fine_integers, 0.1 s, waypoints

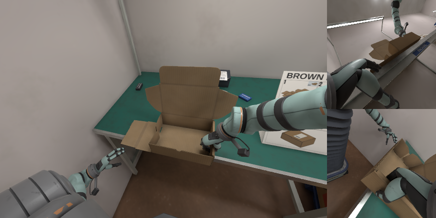R 454 65 815, 6 -21 -98, -26 94 -22, 4, tips 10 32 103, 14 48 103, 0 50 102. L 254 439 721, 80 -33 -50, -46 18 -87, 81, tips 12 10 103, 18 -89 104, 3 -89 106. Base. Head 34 35. Camera 166 50 1312, 56 45 -69, 54 -83 -11
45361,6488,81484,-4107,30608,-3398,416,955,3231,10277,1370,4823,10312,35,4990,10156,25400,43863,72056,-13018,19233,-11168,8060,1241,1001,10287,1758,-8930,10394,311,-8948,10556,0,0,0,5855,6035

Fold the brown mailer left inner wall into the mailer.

45417,6488,81381,-4022,30588,-3475,0,1819,6507,8220,1638,3308,9674,369,3734,9452,28365,44868,71899,-13016,19280,-11146,8060,1249,942,10320,1750,-8963,10470,318,-8898,10496,-6,-4,1,5684,6040
